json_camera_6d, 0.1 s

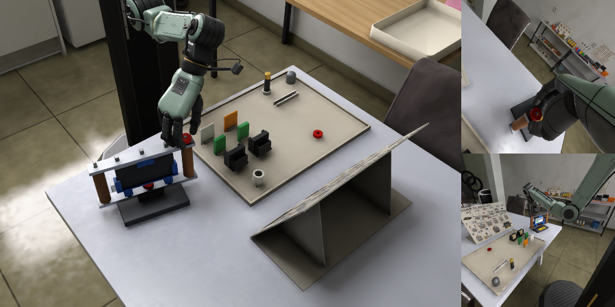R -112 -45 1199, 0 70 72, -58 58 -57, 36, tips 19 28 148, 31 84 150, 8 83 150, -13 48 79. Base. Camera 1778, 1 -70 -71
{"arm": {"position": [-0.112, -0.045, 1.199], "rotation": [0.814, 0.419, -0.403, -0.581, 0.583, -0.568], "gripper": 0.036, "thumb": [0.019, 0.028, 0.148], "index": [0.031, 0.084, 0.150], "middle": [0.008, 0.083, 0.150], "ring": [-0.013, 0.048, 0.079]}, "base": [0.000, 0.000, 0.000]}

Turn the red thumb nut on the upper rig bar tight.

{"arm": {"position": [-0.114, -0.046, 1.200], "rotation": [0.957, 0.207, -0.201, -0.289, 0.684, -0.670], "gripper": 0.036, "thumb": [0.019, 0.028, 0.148], "index": [0.031, 0.084, 0.150], "middle": [0.009, 0.084, 0.150], "ring": [-0.013, 0.049, 0.079]}, "base": [0.000, 0.000, 0.000]}
